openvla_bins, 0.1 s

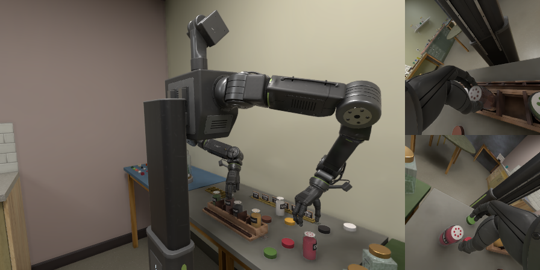R 365 295 761, 3 99 11, -96 6 -26, 58, tips 13 4 105, 20 74 105, 5 74 106, -8 34 55, -17 33 50. L 132 287 1052, 2 99 11, 29 -11 95, 30, tips 12 -16 104, 21 -59 105, 4 -59 105, -8 -34 50, -16 -29 52. Base. Camera 1341, -3 -99 -11

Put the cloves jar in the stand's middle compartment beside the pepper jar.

128 128 128 128 128 128 185 128 128 128 128 128 128 128 128 128 128 128 128 128 128 128 128 130 128 128 128 128 50 128 128 128 128 128 128 128 128 128 128 128 128 128 128 128 128 128 128
